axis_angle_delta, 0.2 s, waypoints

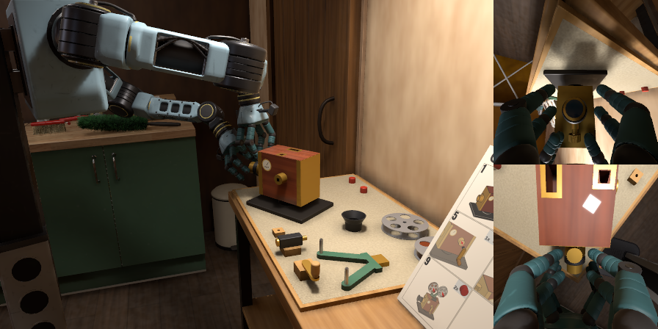R 494 -117 142, 5 -16 -99, -96 -28 -1, 34, tips 19 -26 131, 19 25 132, -19 24 131, -19 -24 131. L 490 -87 85, 18 -75 -64, 97 23 0, 57, tips 19 37 131, 19 -37 131, -19 -37 131, -19 37 131. Base. Camera -81 -1028 456, 48 82 -31, 85 -52 -5

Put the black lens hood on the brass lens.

right position: 0.0 -0.1 0.3; rotation: 0.08 0.53 0.84 0.9; gripper: 3.4; thumb: 0.0 0.0 0.0; index: 0.0 0.1 0.0; middle: 0.0 0.0 0.0; ring: 0.0 0.0 0.0
left position: 0.0 0.3 0.0; rotation: 0.42 0.61 0.67 0.4; gripper: 5.8; thumb: 0.0 0.0 0.0; index: 0.0 0.0 0.0; middle: 0.0 0.0 0.0
base: 0.0 0.0 0.0
